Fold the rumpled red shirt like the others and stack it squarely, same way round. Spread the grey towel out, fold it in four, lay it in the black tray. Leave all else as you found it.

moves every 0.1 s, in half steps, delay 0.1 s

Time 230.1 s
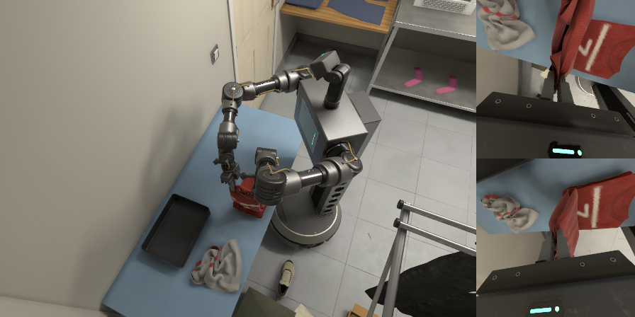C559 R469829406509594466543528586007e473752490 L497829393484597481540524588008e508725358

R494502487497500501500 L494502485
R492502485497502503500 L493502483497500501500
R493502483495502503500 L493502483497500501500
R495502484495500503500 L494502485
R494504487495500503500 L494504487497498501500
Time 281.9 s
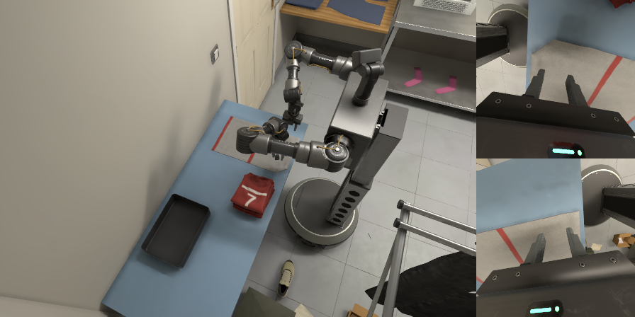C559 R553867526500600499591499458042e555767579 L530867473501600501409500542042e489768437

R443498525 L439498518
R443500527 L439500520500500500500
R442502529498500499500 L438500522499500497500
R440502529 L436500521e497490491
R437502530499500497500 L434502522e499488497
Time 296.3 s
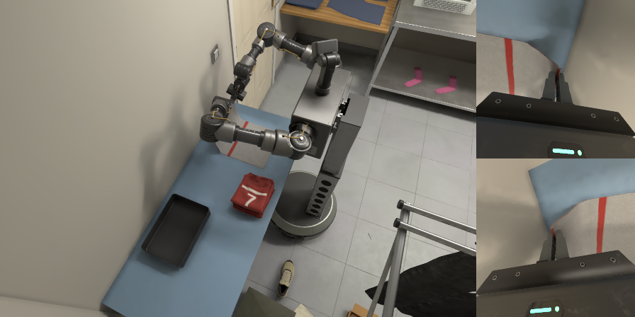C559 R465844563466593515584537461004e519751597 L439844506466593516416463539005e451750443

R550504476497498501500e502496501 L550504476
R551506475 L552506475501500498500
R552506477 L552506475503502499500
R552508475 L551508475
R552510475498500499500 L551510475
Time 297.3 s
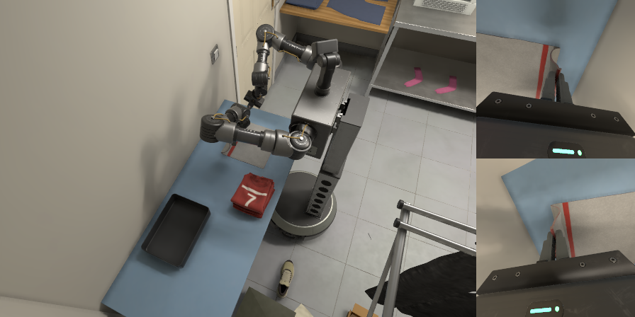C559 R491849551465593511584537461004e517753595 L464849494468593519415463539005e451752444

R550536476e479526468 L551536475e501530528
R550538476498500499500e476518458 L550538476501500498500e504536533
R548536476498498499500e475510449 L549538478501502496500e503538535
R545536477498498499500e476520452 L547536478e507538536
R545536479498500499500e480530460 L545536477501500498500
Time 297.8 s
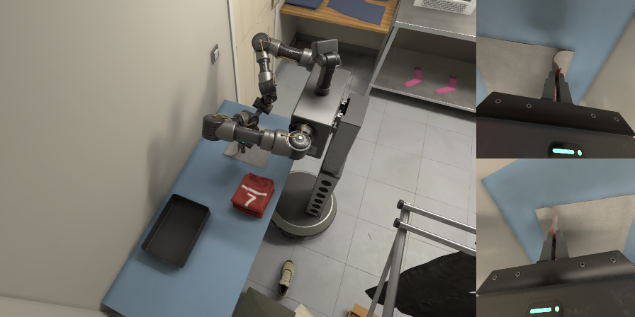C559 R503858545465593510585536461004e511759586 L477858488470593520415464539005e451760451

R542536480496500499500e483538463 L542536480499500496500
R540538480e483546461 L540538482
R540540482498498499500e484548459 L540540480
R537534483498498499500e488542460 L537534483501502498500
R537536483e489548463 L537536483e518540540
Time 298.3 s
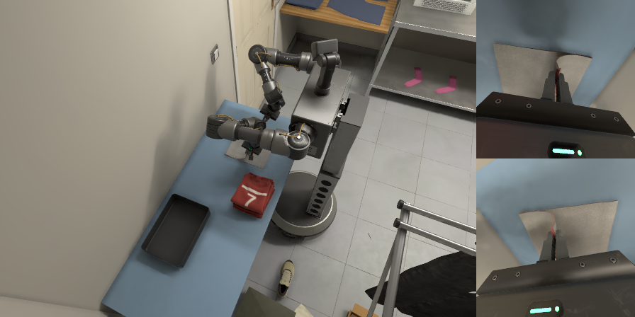C559 R514868540466594507585534461004e507768576 L487868483472594521415466539005e454771461

R535532484498500499500e490544461 L535534484501500498500e522528547
R532532485 L533532483501500498500e525526551
R530532485499500497500 L530530485
R528528486 L530528487499500497500
R525526489 L527526488
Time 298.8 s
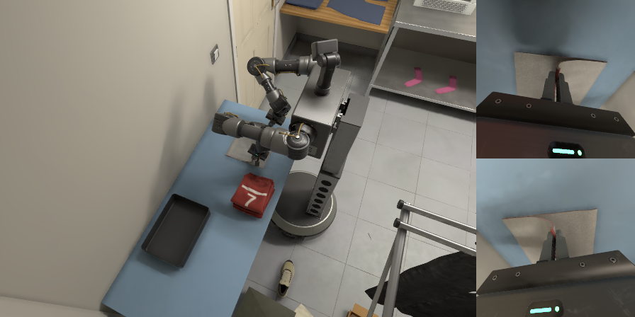C559 R523876536467594505586532460004e505780566 L496876479474594522414467540005e460780472

R525524489 L523524489
R522522490 L520522490
R520520492 L520520492
R517516493499500497500 L517518493
R513514494 L512514496499500497500
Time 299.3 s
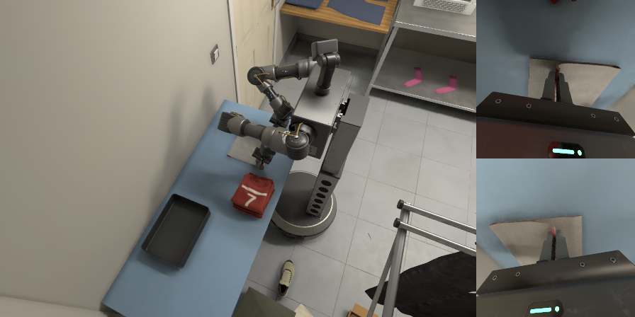C559 R528882534468594505586532461004e505788558 L502882476475594521414468540005e467789480

R508508496 L508508496
L503502497500500500500
hold
hold
hold
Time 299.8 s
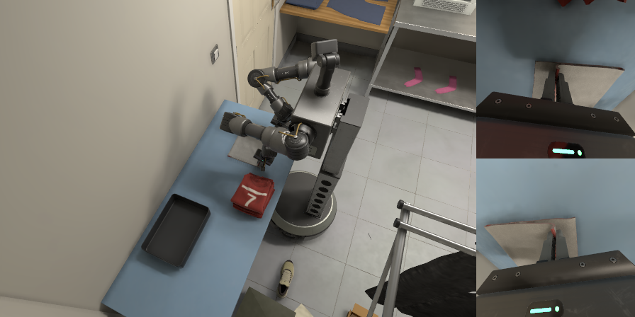C559 R530884532469595505586531460004e505790557 L504884475475595521414469540005e469791481

hold
R502502501 L502502501
R508502503500500500510 L506504500501500498496
R509502503500500500503 L508502501499500497500
R508502501500500500505 L509500499499500497504
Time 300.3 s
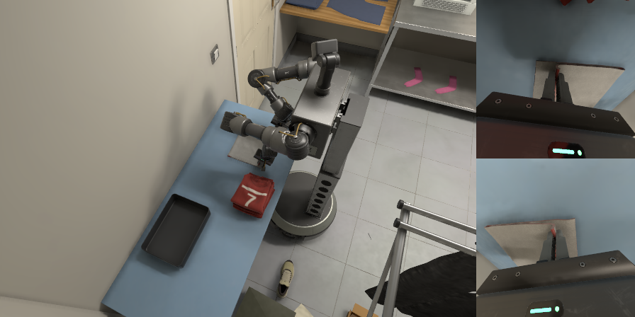C559 R531884533469595505586531460004e505791557 L504885475476595521414469540005e469792481

R505500497499500497500 L507500498499500497500
R505500497499500497508 L506500496499500497505
R505500497499500497500 L505500497499500497500
R508500496499500497504 L508500496499500496505
R510498495497500495500 L508500494497500495500
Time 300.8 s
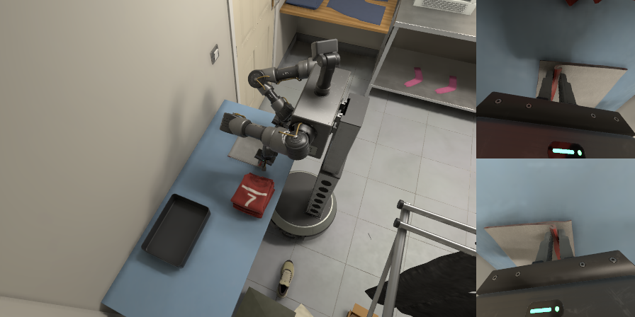C559 R532885533470595504587529460014e506791557 L506885475478595520413471540013e468792480

R513500494498500493505 L511500493496500492504
R513500494496500492500 L513500494496500492500
R515500492496500492504 L516498495498500493505
R517500493496500492500 L520498492498500493500
R519500494496500492505 L520500492496500492504
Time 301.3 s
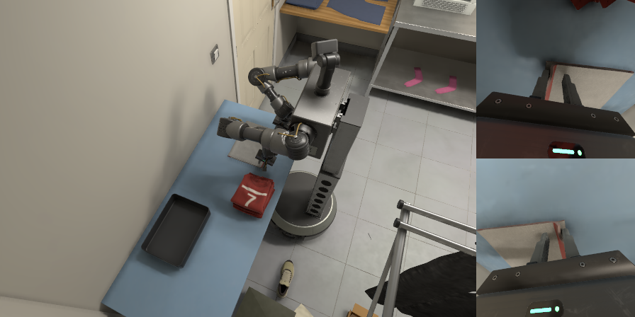C559 R535885531475597502588523459027e506792562 L509885473483597518412477541027e464792474

R517500493496500492500 L515500492496500492500
R515500492496500492504 L513500494496500492504
R511500493496500492500 L513500494496500492500
R508498496496498492500 L509498497496500492500
R505496497498496493500 L507496498496504492500
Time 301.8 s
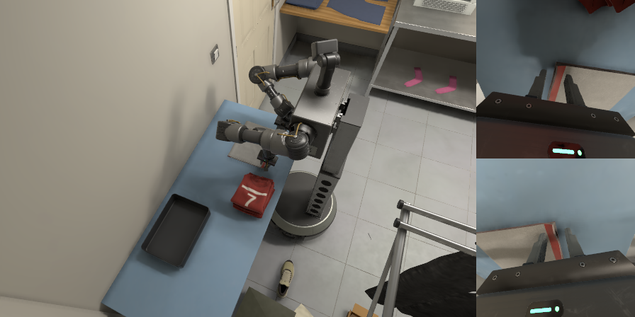C559 R539885529482598499590516459036e508793566 L513885472489598514410484541035e462793470

R503492499498492493504 L504492501498508493504
R501484498498490493500 L502484501498510493500
R501478498496490492500 L501476503498510493500
R499472497496490494500 L501470503496510494500
R498468499496490494504 L501468504496510494504
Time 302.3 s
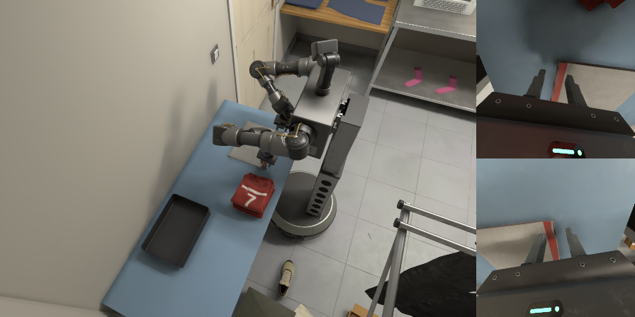C559 R540882529488599496593510464040e509790574 L514882472496599512412491547039e458790462

R498464499498490493500 L501464504496510494500
R496464499498492493500 L498464506496508492500
R496476499499494496500 L497478501497506495500
L499492502
hold
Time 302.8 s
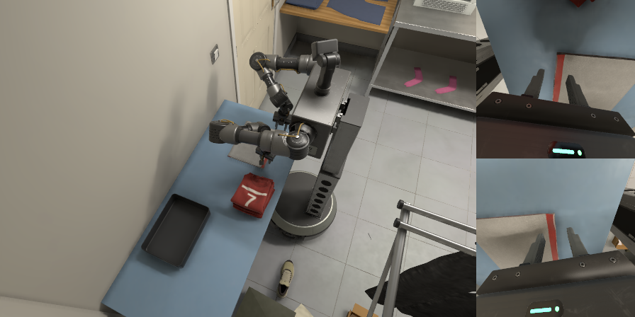C559 R539874529493600493596504471044e509781578 L513874473502600509416497554043e455781460

hold
L500500500
B496500495
B486500481
B474501463
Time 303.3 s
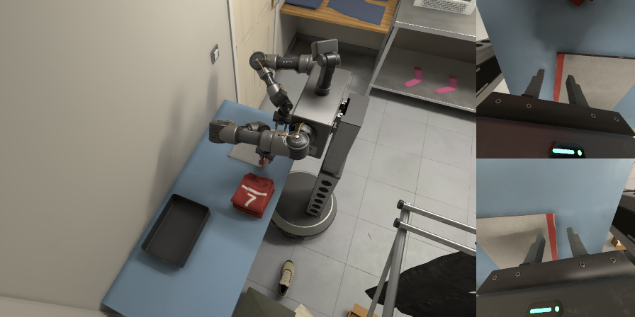C559 R540874529494600493596504471044e510781579 L514874473502600509416497554043e455781460

L508496501 B467501453
B468501456
R504498499 B477501468
R494500500
hold
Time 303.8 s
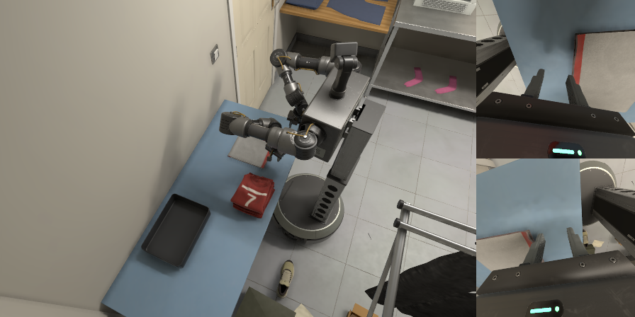C559 R562873528492599494591505458044e538781581 L528873476503600509425496566043e467781473

L489504501
hold
R507498498
hold
hold
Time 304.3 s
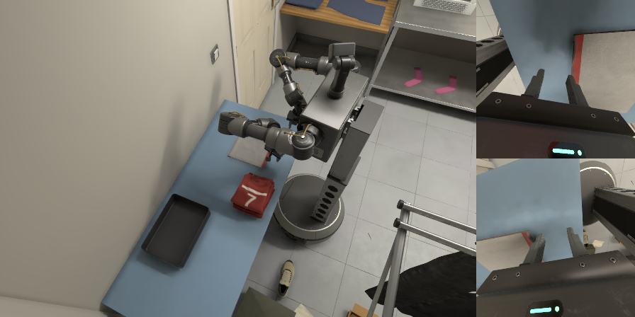C559 R561874528493600494591504458044e538781581 L527873476503600509425497566043e467781472

hold
hold
hold
hold
R499498502500496500500 L494498504500504500500
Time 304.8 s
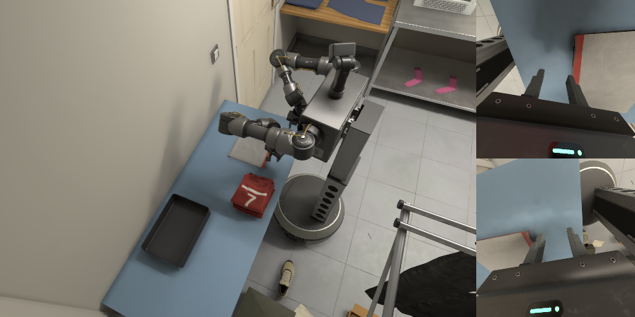C559 R560874528493600494591504458044e538781581 L527874476503600509425497566043e467781472

R493498502500492500500 L484496510499508502500
R488498504499486502500 L476496515497512501500
R490498505499484502500 L473494516497514501500
R490498505501482503500 L472492520497516501500
R488498504501480503500 L469492523497516503500
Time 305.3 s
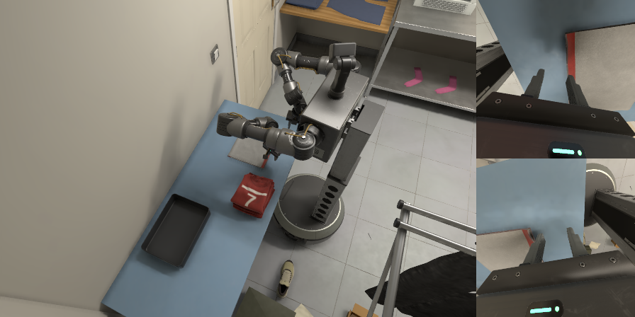C559 R559873528493599493594505466044e539781584 L523873479503600507430497571043e465778468

R485498506499476502500 L466494527497520503500
R485498508499474502500 L463494530497522503503
R482498509499474502500 L461494535495524503500
R482498509501472503503 L460494537495524503500
R483498507501470503500 L460494539497526503500
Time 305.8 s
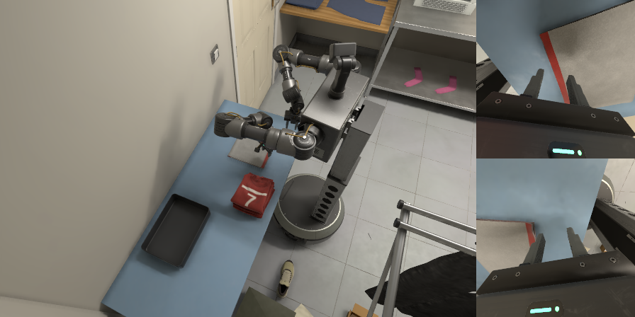C559 R555873530492599492599506485044e542780589 L514871486502600504444498583046e462773464

R482498504501470503500 L457494541496526505500
R480498504499468502500 L456496542494528504500e506476515
R479500506499466502500 L460496546494528504500e508478521
R480500508501466504500 L459496548494528504500e510482522
R479498506501466504500 L458498549496530505500e510486522
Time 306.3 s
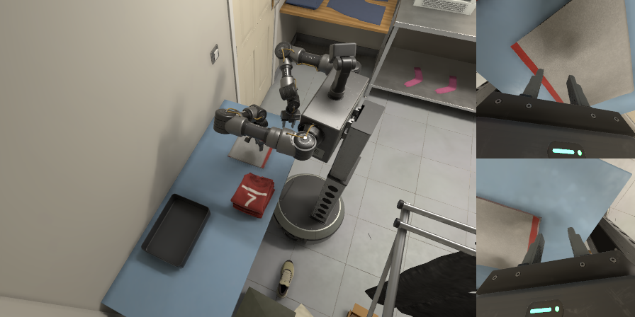C559 R550872531493599490599508513047e546779594 L503870496499600499465501594046e463768466

R480498504501466503500 L458500549497530503500e511488523
R480500502499466502500 L458500549497530503503
R482502503499466502500 L462500553494528504500
R480500504501466504503 L468500557494526504500
R480502504501466504500 L475504561496526505500
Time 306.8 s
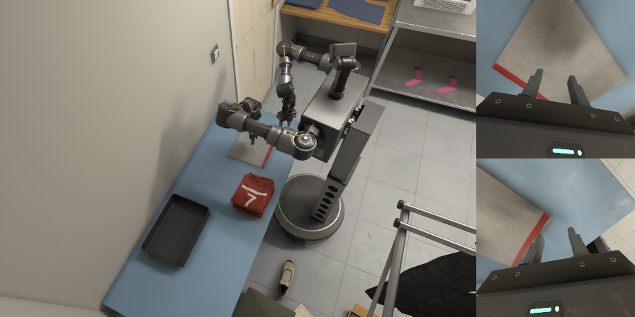C559 R545872532494599488590510542047e548779597 L493870509495600496490504599049e466765473

R482504503499466502500 L481506563496524505500
R483504501499468502500e501494498 L487508565497524503500
R484506499501468503500 L491510566497524503500
R484506499501468503500 L494510568497524503500
R484506499499470502500 L498510569497522503500
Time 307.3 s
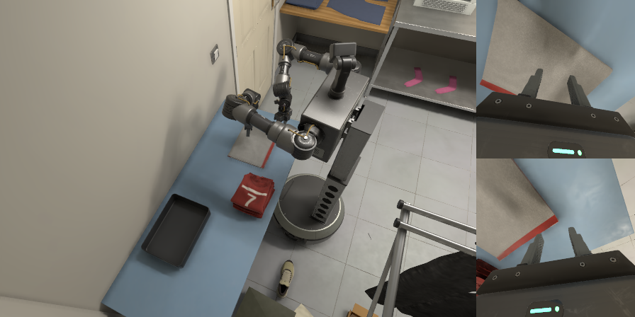C559 R541873533495599487574512567050e548778597 L488871525491599493512508599049e475766486

R485506499499474504500 L500510565497520503500
R485508499499474504500 L502510564497520503503e546528545
R487508500501476503500 L503510560499520504500e542534539
R488506498502478501503 L505510554499518504500e542536537
R489506496501482503500 L505510548499514504500
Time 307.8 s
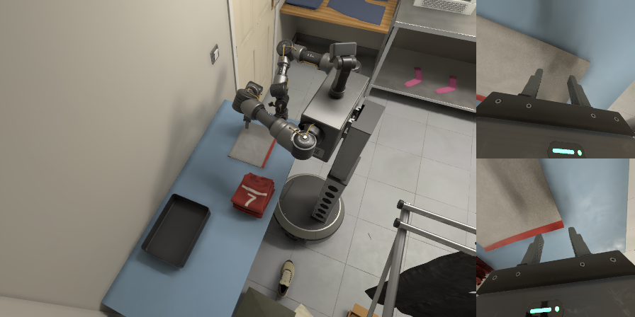C559 R537875533496599486555514582050e548779596 L488874542488599492530512595052e487771498

R491506497499482502500 L505508544499512502500
R494506500499486502500 L505508537499510502500
R496504501500490500500 L503506530499510502500
R496502499500494500500 L503504518
R499500497
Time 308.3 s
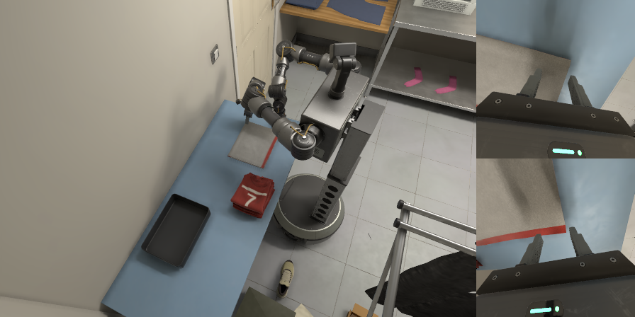C559 R535877533497599486543514589053e547779595 L489876553485599492540514591052e497776506

hold
hold
hold
R500506500 L500508500
R500516500 L503516499e503518499
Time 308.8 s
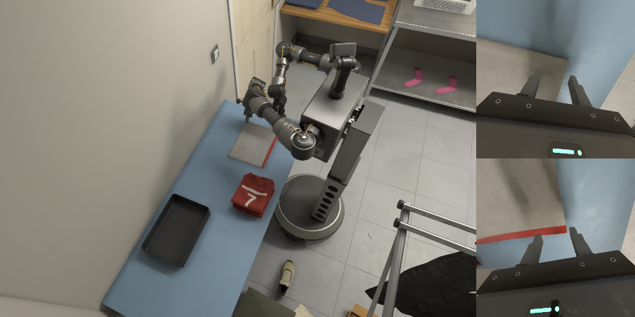C559 R534877532497599486542514590053e547779595 L489877553485599492541513590052e498777506

R500524500 L503524497e504532501
R500530500 L503528497e506538500
R500532500 L503532497e508536501
R501532498 L505532497e509530503
R501528498 L505528497499500502500
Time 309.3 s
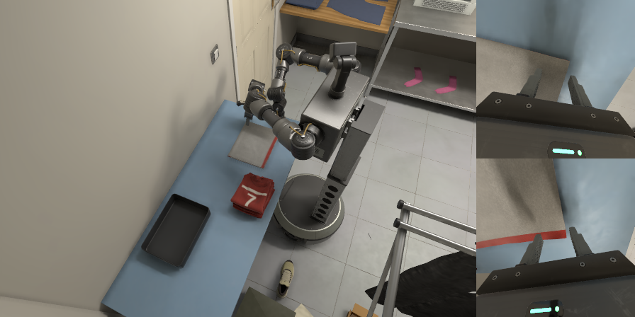C559 R534883532497599486542514590053e547784595 L490883553485599492541514590052e500783506

R500520500 L503520497
R500510500 L501510498
hold
hold
R500500500
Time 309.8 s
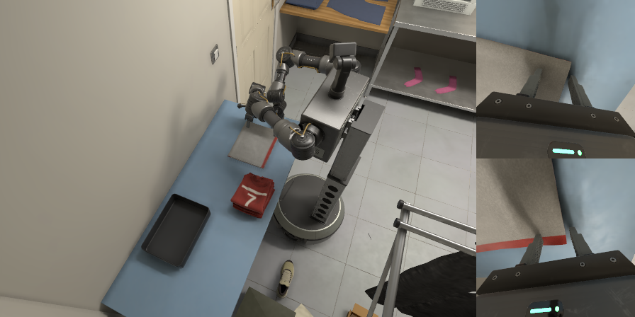C559 R534887532497599486542514590053e548788594 L491887552484598492540514590052e501787506

hold
R500502500 L500502500
R500504500 L500504500
R503506499 L502506501
R503506499 L502506501
R501504498500500500493 L501504498500500500493
R499502497 L497502497
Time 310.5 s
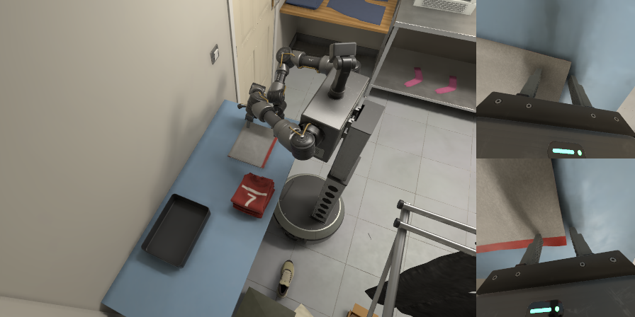C559 R535888532497599486542514590053e548789594 L491888552484598492541514590052e502788506

R497500495500498500486 L496500494500500500486
R498500493 L496500494
R498502493500500500490 L497500495500500500492
R498504493500500500490 L497504495
R497504495500500500496 L497506495500500500494
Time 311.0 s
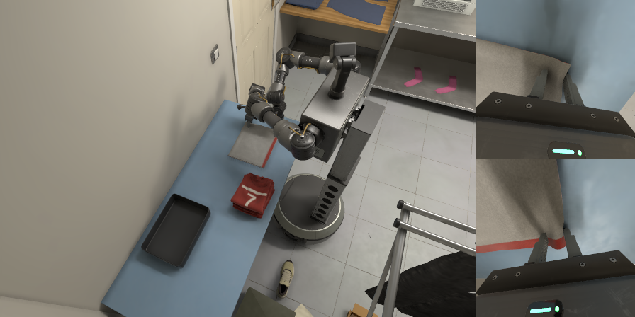C559 R534889531497599486541514590029e547789593 L490888551484598491541514590031e501788506

R498504493 L497506495
R498506493500500500492 L497506495501500498493
L496506492
R499506496501500498494 L496506494500500500493
R497506495 L496506494
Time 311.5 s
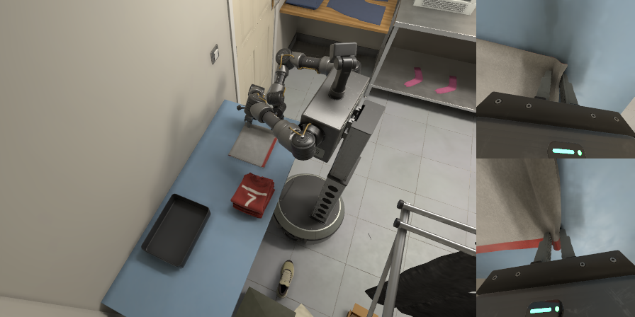C559 R534889530497599486541514590018e547790592 L490889550485598492541514590018e499788505

R497506495501500498493 L496508494500500500493
R497506495 L496506492500500500493
R496506492500500500495 L494508492500500500495
R496506492500500500495 L494508492501500498495
L494508494
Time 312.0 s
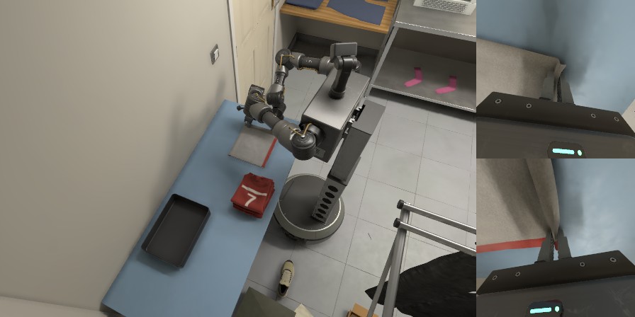C559 R533888528497599486541514590009e546789591 L489888549484598491541515590008e498787504

hold
R498506499
L497508497
hold
hold
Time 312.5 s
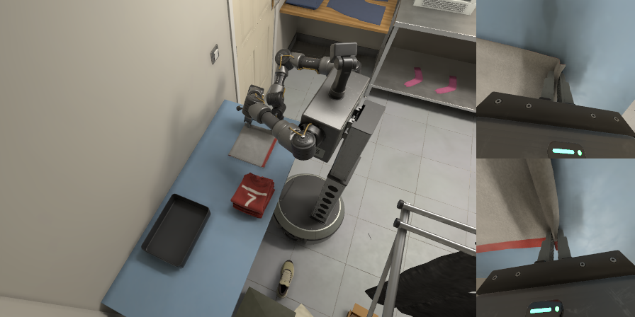C559 R533888528497599486541514590009e546789591 L489888548485598492541514590008e496787503

hold
R498506499
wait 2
R497500497 L495502496
R496492494 L494494494
R493486489499500497500 L490488491
R493480489 L491482489
R494476487 L492474487
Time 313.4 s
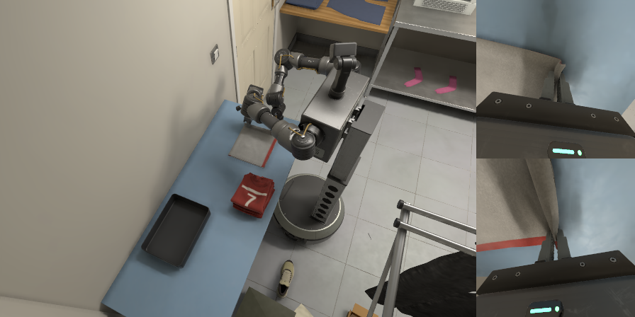C559 R532886527497599485541514590008e545788590 L488887547485598492541514590007e494785502

R494472485 L494470485
R494470481499500497500 L492470480503500499500
R490470478 L490470480
R489472475 L487472477
R485472474 L487472475503500499500
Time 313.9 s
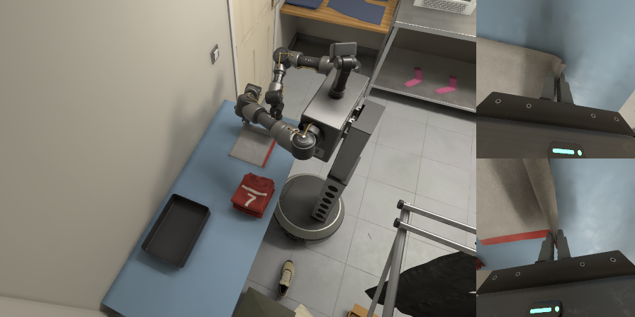C559 R530880523499599485541514590008e542783587 L486880543485599493541513590007e487779497

R485470470498502499500 L487472468503500497500
R484470465 L484470465503500497500
R482472460 L482472460503500497500
R480474458 L480474458505500497500
R480476453497500501500 L479476455
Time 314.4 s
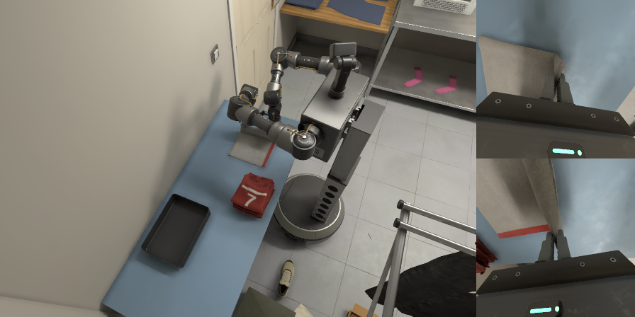C559 R526872515499599484542515589008e537778581 L483872535487599495541510591007e477773488

R480478453 L479478455505500497500
R480484453 L479484455505500497500
R480490453e480490453 L479492455505500497500
R480500453497500501500 L480500453505500497500
R479506455 L480506453505500497500
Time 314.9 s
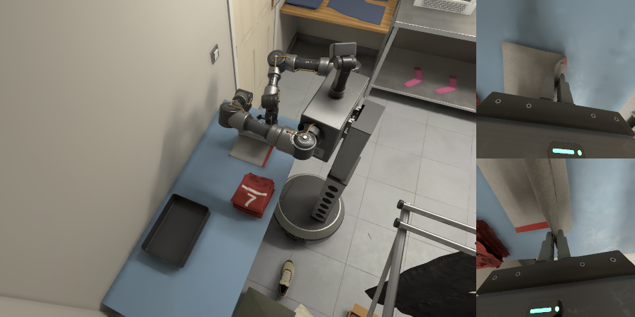C559 R521867503498599483542516589008e532776570 L477867524488599500541505591007e467769474

R479512455 L479512455505500497500
R479516455 L479518455505500497500e477506448
R479522455497500501500 L478522457505500497500
R480524458 L480522458505500497500
R483522461 L483522463505500497500
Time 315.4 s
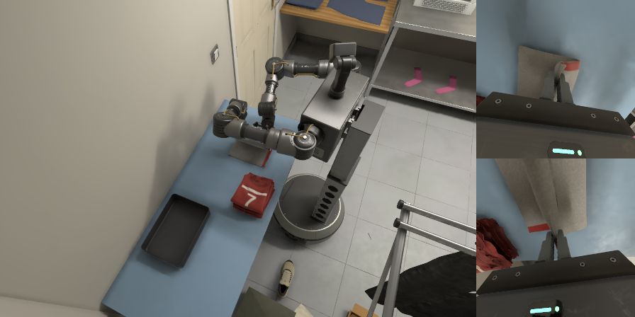C559 R516871492498598482542517589008e529779559 L472871512490599504542501591007e461770461

R485520463 L484520465505500497500
R487522468 L487522468
R488522473 L489524471504500499500
R489522475497500501500e501528477 L489524475
R489522477e505536485 L489522477
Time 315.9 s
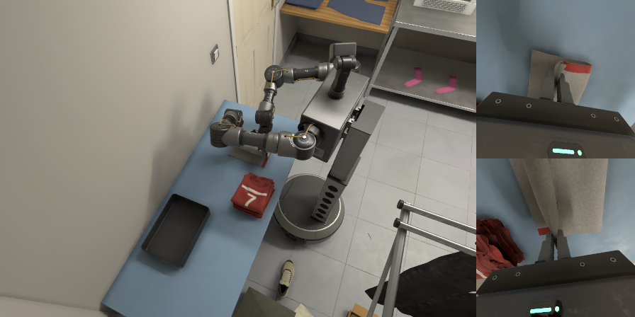C559 R512876483498598482541518589008e528784550 L468877503492599507542497591007e458774450

R490522480e507540485 L491520482503500499500
R493520483e507534485 L493518483
R494516485e506528487 L494516485503500499500
R496514488e506524489 L495514490
L497508495
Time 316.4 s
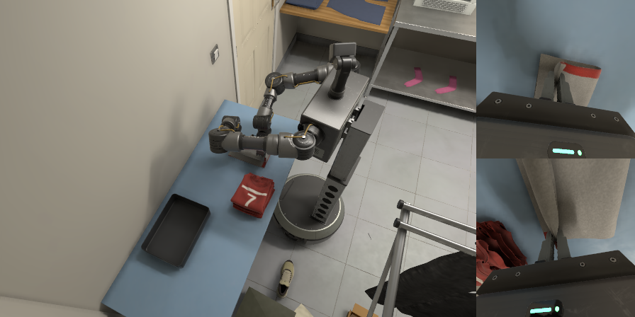C559 R509882478498598481541518589008e529792546 L466882499493599508542496591007e457778444

hold
L500500500
hold
hold
R503498503 L503498505503500499500
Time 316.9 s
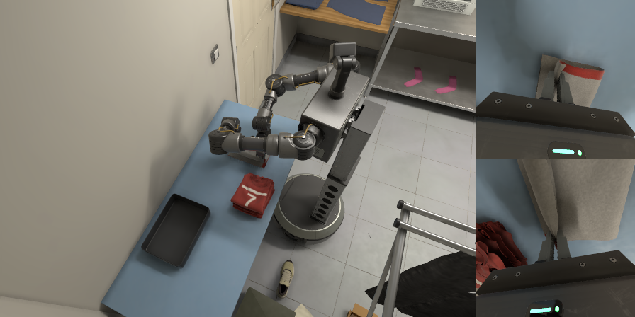C559 R509883477497598481541519589008e529794545 L465883498493599508542495591007e457778444

R506498506 L504498508505500497500
R506498508500502500500 L506498508506500496500
R504498506 L504498506504502495506
L501498503503502497500
R500498500500500500505 L499500502501500498510
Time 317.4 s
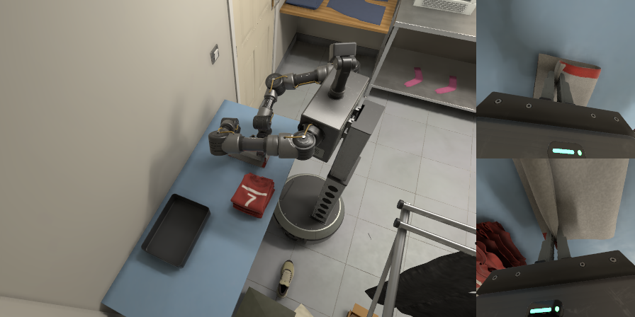C559 R510882479497598481542518589008e529793546 L466882499496599511542492590007e456779442

R501498498 L498500499
R499498496 L499500497501500498495
R499498496 L497500495
R497498495497500501505 L498500493
R498498493 L498500493498500499505
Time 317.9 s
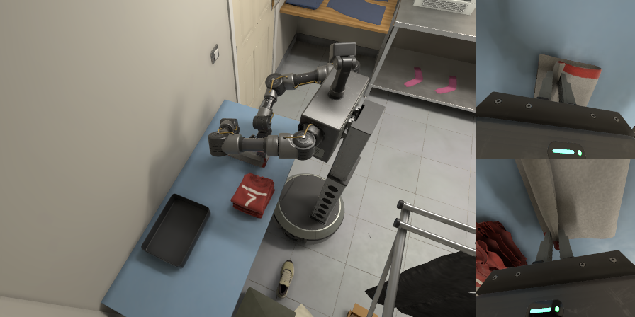C559 R510882478497598481542518589018e529793546 L466882499497599511542491590013e456779441

R498500493499500502504 L498500493498500499509
R497498491497500501500 L496500492498500499500
R495498490496500501504 L494500487498500499512
R492498485495500503500 L490500484496500499500
R490500480495500503504 L491500482496500499504
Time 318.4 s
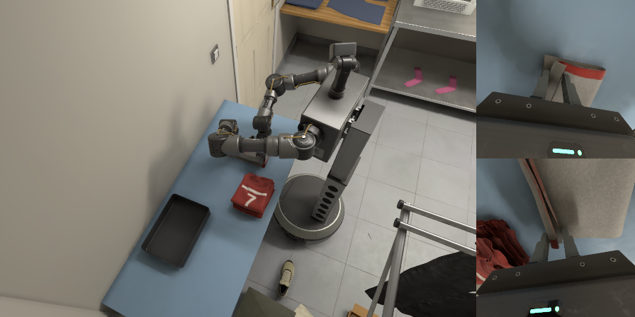C559 R509881476496598478542521588026e529794545 L464882496497599510542492591026e456778440

R490498478495500503500 L490500480496500499500
R490498480495500503504 L490500478496500499504
R492498480495500503500 L490500478496500501500
R491498482495500503504 L492500480496500501504
R494498485494500504500 L494500485
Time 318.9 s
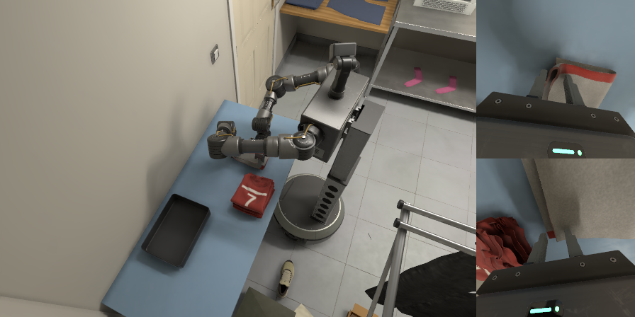C559 R506881470494596474541526587038e529795543 L462883491498600506542495591038e456778437

R497498491495500503500 L497500491498500499500
R499494496 L500496494498496499500e499488508
R500488500500500500504 L501490498497492501504e499486508
R501482503503500499500 L503480499497490501500
R503474505 L503474499497490501500
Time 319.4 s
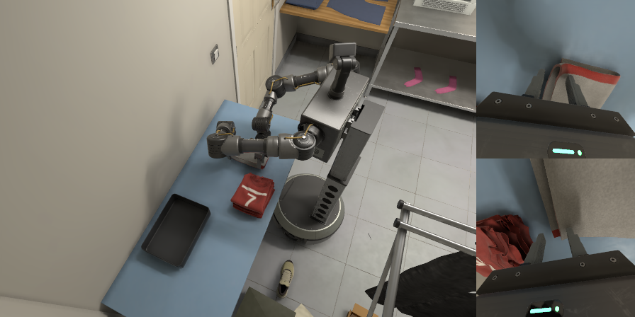C559 R505879469493596472541528587042e529795543 L461881489498600504539497592042e455776437

R506468506503500499500 L501468498498490499500
R506464508504500499504 L501462498498490499504
R507462511505500497500 L500456500497490501500
R507460511 L502458501497492501500
R508474509 L500472500498494499500
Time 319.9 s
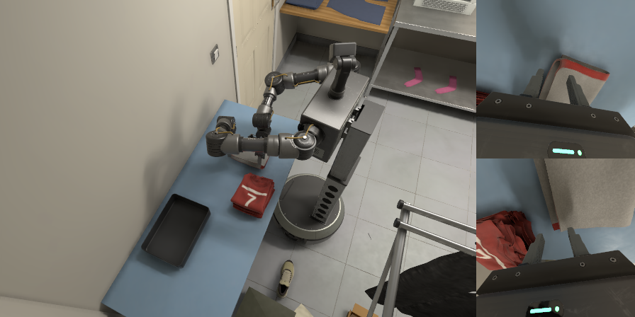C559 R507871471494597475541525588046e528789544 L461872489497600502530499595046e455771436

hold
hold
hold
R500500500
R503498503 L503498499499502502500
